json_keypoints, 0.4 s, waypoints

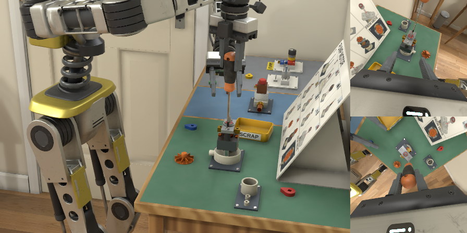R 497 -61 286, 0 -2 -100, 97 -26 0, 32. L 443 65 156, 34 -72 -61, -90 -43 1, 60. Base. Camera 944 -1324 753, -39 82 -42, 90 43 1
{"right": {"points": [497.1, -59.3, 405.9, 471.5, -54.5, 285.9, 521.9, -67.9, 285.9]}, "left": {"points": [402.3, 151.0, 229.4, 406.6, 48.0, 156.2, 478.9, 82.5, 155.6]}, "base": [0.0, 0.0, 0.000]}

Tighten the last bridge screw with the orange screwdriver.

{"right": {"points": [499.2, -60.3, 402.9, 480.1, -51.8, 282.8, 517.2, -72.5, 283.0]}, "left": {"points": [402.7, 150.8, 229.1, 406.9, 47.7, 155.8, 479.2, 82.2, 155.2]}, "base": [-0.2, 0.0, 0.000]}
